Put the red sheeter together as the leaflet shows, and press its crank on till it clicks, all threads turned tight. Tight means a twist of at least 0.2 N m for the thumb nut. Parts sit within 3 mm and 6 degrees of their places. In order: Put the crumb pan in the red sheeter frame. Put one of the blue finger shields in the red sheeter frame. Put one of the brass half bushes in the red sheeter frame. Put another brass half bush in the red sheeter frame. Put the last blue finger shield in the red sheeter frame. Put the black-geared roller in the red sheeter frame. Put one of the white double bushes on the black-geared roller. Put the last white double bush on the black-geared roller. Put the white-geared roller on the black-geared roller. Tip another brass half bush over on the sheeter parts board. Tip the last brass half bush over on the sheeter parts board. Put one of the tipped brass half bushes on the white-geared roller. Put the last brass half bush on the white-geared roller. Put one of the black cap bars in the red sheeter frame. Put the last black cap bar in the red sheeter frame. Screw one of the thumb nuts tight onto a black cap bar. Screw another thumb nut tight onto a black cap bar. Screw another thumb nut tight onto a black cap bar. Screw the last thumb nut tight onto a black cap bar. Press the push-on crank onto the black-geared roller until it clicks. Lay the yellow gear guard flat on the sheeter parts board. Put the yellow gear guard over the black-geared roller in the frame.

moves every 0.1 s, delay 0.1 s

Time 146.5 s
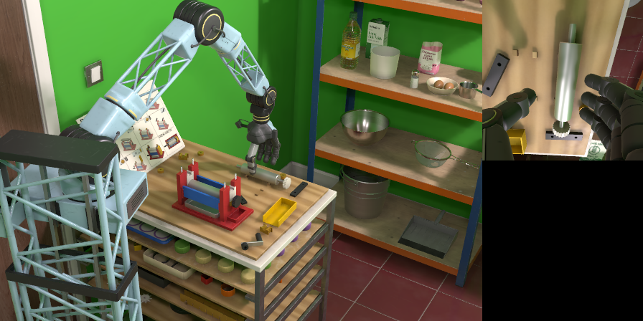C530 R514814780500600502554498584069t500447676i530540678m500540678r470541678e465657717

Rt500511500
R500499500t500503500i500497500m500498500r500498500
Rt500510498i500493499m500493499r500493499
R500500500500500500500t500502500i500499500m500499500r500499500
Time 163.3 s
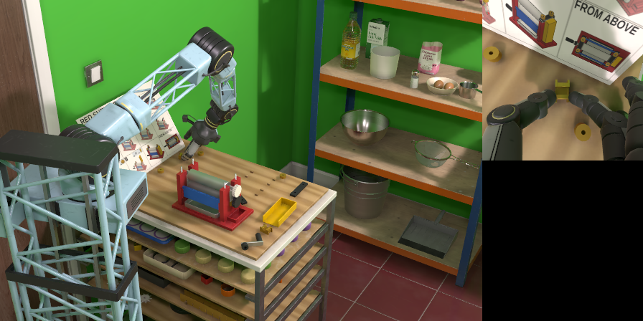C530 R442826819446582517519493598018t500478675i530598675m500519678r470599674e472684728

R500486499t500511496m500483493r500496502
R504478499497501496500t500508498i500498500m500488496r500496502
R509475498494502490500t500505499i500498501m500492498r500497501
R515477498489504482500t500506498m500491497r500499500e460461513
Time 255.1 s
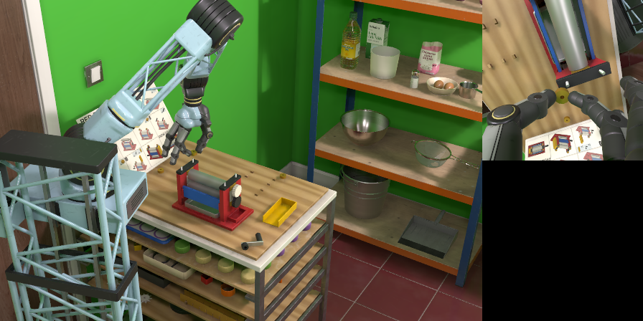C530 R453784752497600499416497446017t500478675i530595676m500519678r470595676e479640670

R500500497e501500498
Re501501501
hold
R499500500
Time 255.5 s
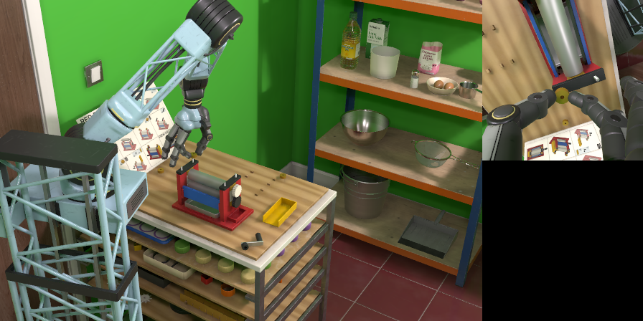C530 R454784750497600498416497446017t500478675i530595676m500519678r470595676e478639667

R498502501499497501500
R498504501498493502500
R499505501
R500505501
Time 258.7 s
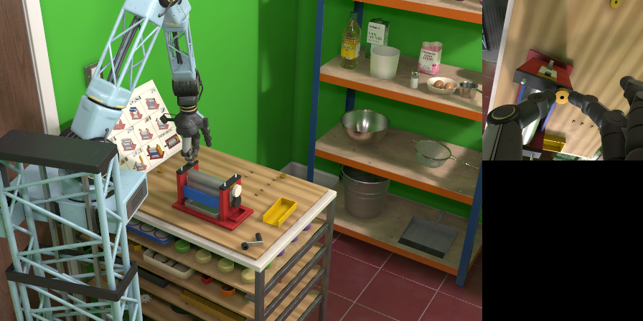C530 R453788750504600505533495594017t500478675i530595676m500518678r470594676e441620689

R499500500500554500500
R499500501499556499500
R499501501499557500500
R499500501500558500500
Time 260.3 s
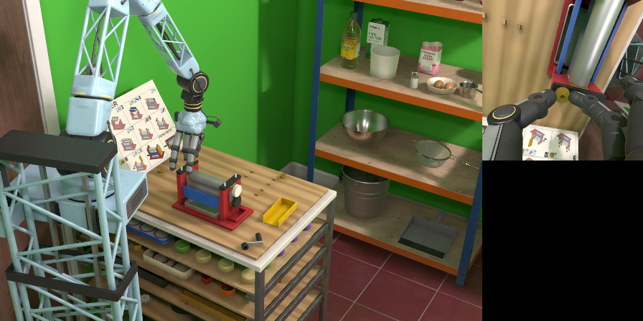C530 R453788750496600496461495408018t500478675i530595676m500519678r470594676e409622711

hold
R499499501500498500500t500507498m500486495
R499499501500495500500t500502499m500495498
R499498501500486500500t500499500m500501500
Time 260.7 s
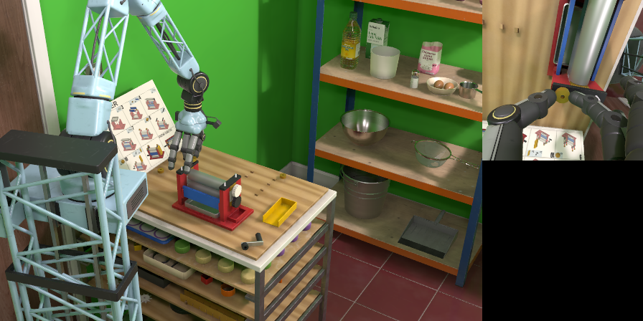C530 R453788750496600496460495409018t500478676i530595676m500519678r470594676e408622712

R499497500500476500500
R500497500500460500500t500499500e511495489
R501498499501447500500t500499500m500500499
R501499500501441500500t500497500m500503500
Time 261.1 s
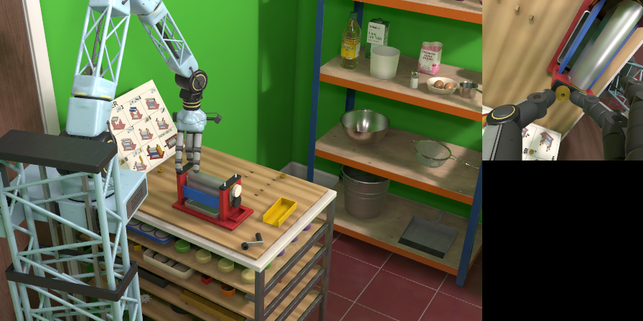C530 R453787751498600495500495400021t500477676i530595676m500521678r470595676e410621709

R500499500501440500500t500496500i500510495m500505500r500510495
R499500500500440500500t500496500i500517491r500517491
R499500499500440500500i500517490m500502500r500517491
R500500499500441501500i500515490r500516489e522497485
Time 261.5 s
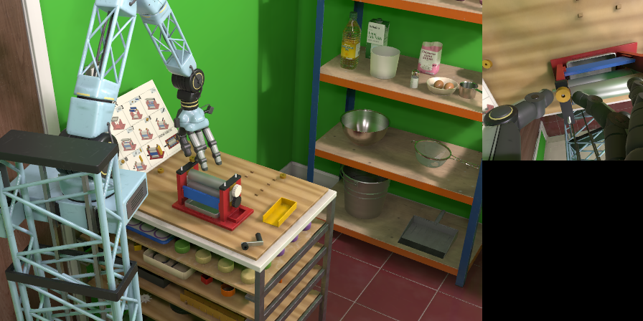C530 R453787750502600496575496434029t500473676i530607670m500526678r470606670e416619704

R500500500501442501500i500512491r500514490
R501500500501443501500i500511491r500511491
R500500500500444501500
R500500500500444501500r500502498
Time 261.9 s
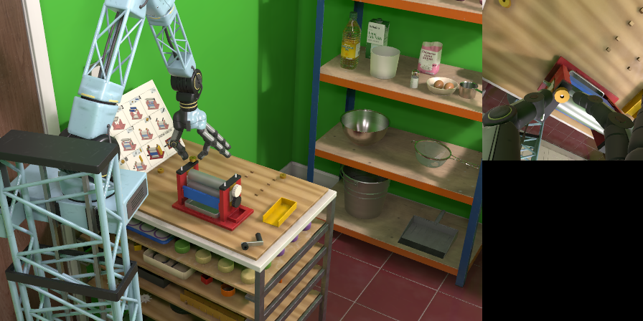C530 R453787751504600499600496509030t500472676i530622660m500526678r470622659e425618699

R500500500500445501500i500502498
R500500499500446501500r500503497e526502484
R500500499500446501500r500505496
R500500499500446501500
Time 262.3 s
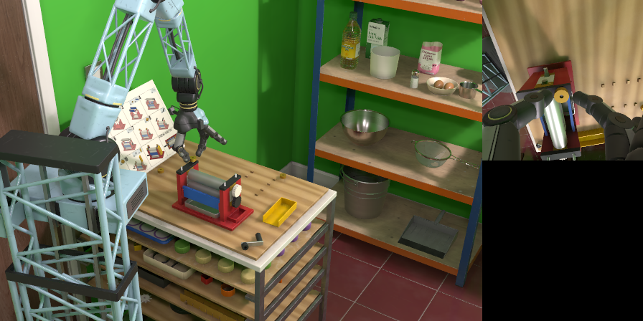C530 R453787751503600501565497576030t500472676i530624657m500526678r470621661e433618693

R500500500499446501500
R500500500499446501500
R500500501499446501500e529509484
R500501499500446501500
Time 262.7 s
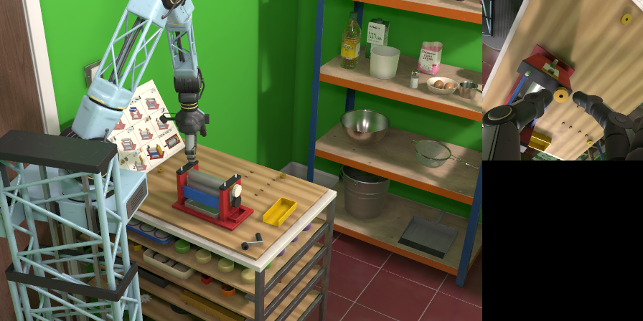C530 R453787751501600502494498600030t500472676i530625657m500526678r470623658e443620687

R500501499500446501500
R500500500500446500500
R500500501499446500500
R500500500499446500500e529514486
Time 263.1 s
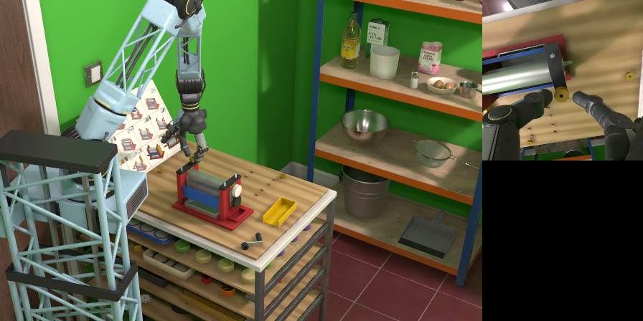C530 R453787751500600501426499568030t500472676i530625657m500526678r470624658e455624681

R500501499499446500500
R500500499500447500500
R500500500500448500500
R500500500500448500500e526517487
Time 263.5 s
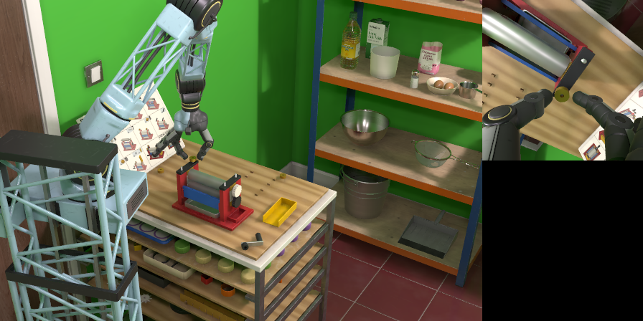C530 R453787750499600500400499499030t500472676i530625657m500526678r470624658e465630676

R500501500500451500500
R500501500500468500500
R499500500
hold
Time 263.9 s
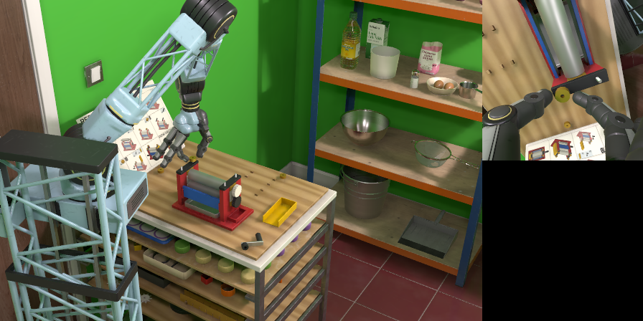C530 R453787750500600500416500446030t500472676i530625657m500526678r470624658e474636671

hold
hold
R500502500500501500500t500503500m500496500r500501499
R500503500500502500500t500505500m500494500
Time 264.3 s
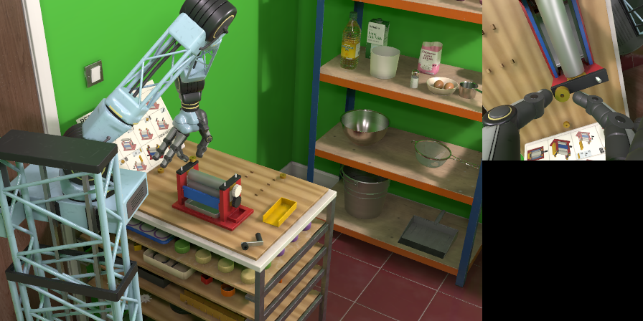C530 R453787750500600500416500446030t500472676i530625657m500526678r470624658e474636671

R501503500500504500500
R501501500500508500500t500505500m500496500
R500500500500518500500t500502499i500499501m500495498
R499500500500529500500t500506498i500494505m500488496r500498501e487491507
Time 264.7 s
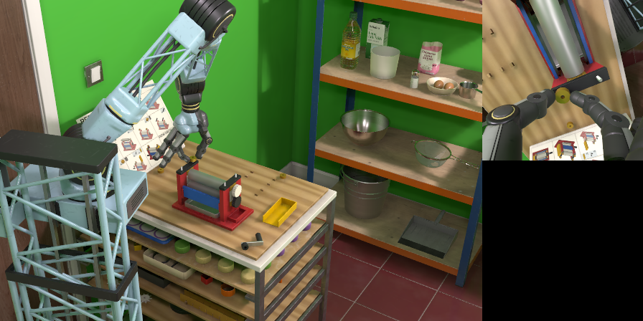C530 R453788750500600500411500454021t500477676i530625657m500521679r470623659e474636672

R499500500500541500500t500510496i500493506m500483493r500494505
R500500500500548499500i500492506m500483493r500492507
R500499500500552499500t500511496i500492506r500493505e476486513
R500499500500553500500i500492506r500495504
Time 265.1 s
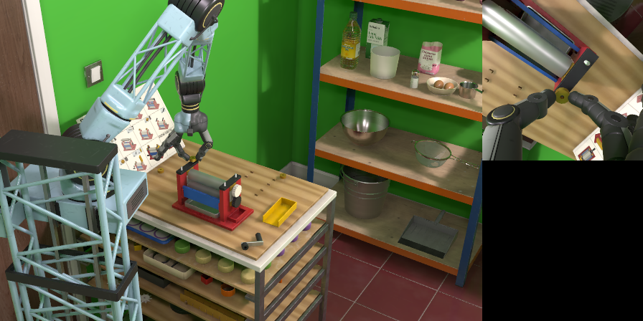C530 R453788751500600500401500510018t500478675i530617663m500519677r470614666e466631677

R501499500500554500500i500492505m500484494r500495503
R500499500500554500500i500492505r500494504
R500499500500555500500i500492505
R500499500500555500500i500492505r500495503
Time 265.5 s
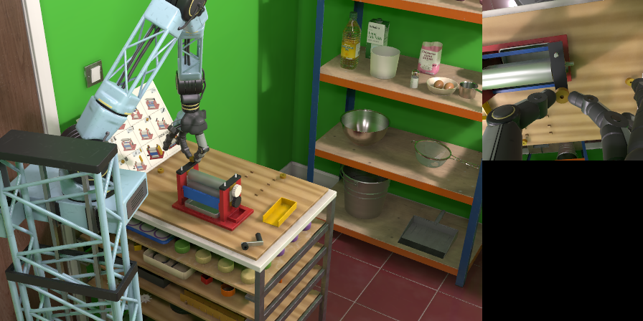C530 R453788751500600500435500576017t500478675i530607670m500518677r470607670e457626682

R500499500500556500500i500492505
R500499500500556500500i500492504
R500499500500557500500r500498501e478493513
R500499500500557500500
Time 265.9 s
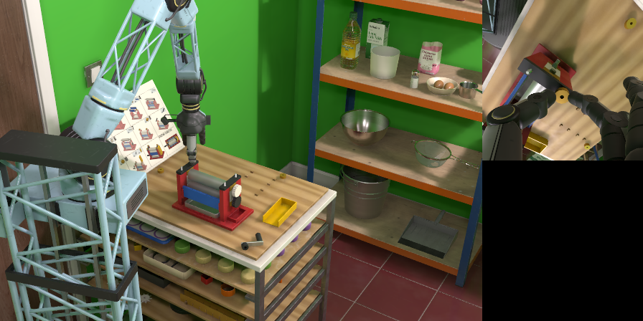C530 R453788750499600500508500600017t500478675i530598675m500519678r470603673e446622687

R500499501500557499500i500498501r500498501
R499499501500557499500
R499499501500558499500t500511496r500498501e478497512
R500499501500559500500
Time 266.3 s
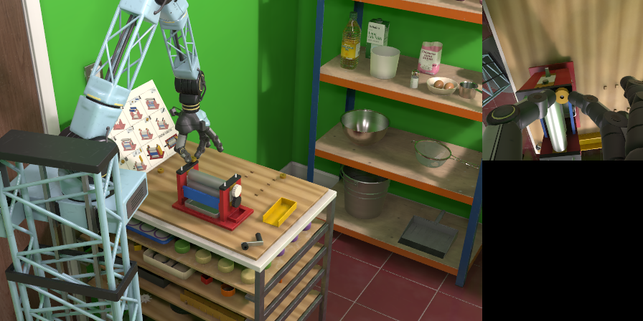C530 R453788750500600500577500563017t500478675i530595676m500518678r470602674e437620693

R500499500500560500500
R499499501500560500500r500498501
R499499501500559499500
R499499501500559499500
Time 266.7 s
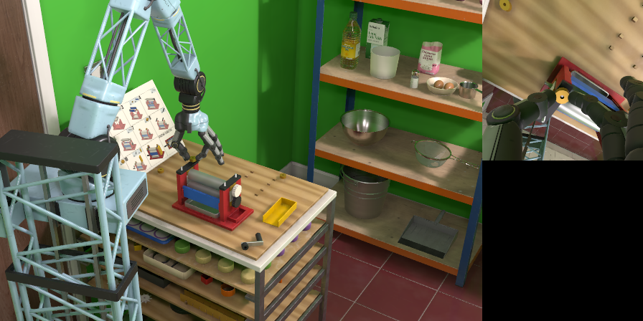C530 R453788750500600500599500484017t500478675i530595676m500519678r470600674e429619698

R499499501500559499500
R500499501500560500500
R500500501500560500500e479502512
R500500500500560500500
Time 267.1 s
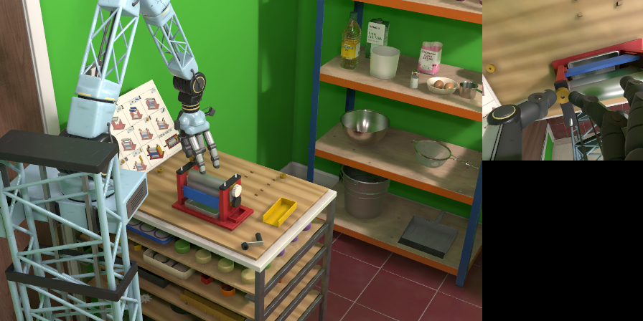C530 R453788750500600500554500416017t500479675i530595676m500519678r470599675e419619703

R499500500499559500500
R499500501499558500500
R499500501499555500500
R499499501500537499500e486502508
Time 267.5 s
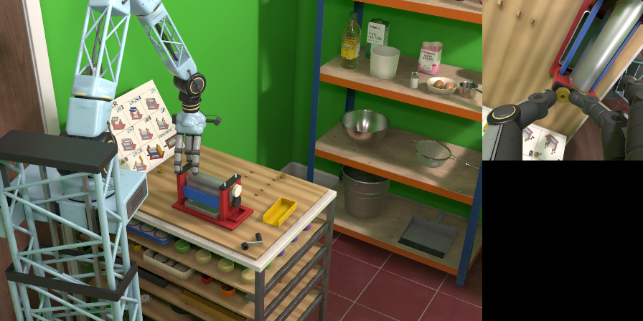C530 R453788750500600500475500403017t500479675i530595676m500520678r470599675e410620708

hold
R500500500500502500500
R499500500
Rt500508497r500499500
